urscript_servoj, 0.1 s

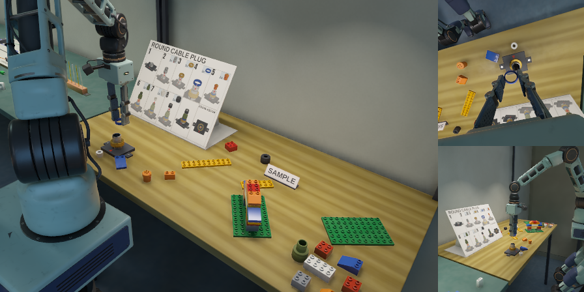R joints -56 35 -27 98 19 52 25, 443 299 132, 0 -1 -100, 7 100 -1, 35. Torso joints 333. Base. Camera -255 -509 661, 73 45 -52, 56 -83 6
servoj([-0.9767, 0.6182, -0.4716, 1.7059, 0.3365, 0.9069, 0.4427])
rq_move(191)
set_torso([0.333])
set_base([0.000, 0.000, 0.0000])

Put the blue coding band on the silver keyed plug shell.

servoj([-0.9761, 0.6717, -0.4390, 1.6993, 0.3670, 0.8525, 0.4242])
rq_move(199)
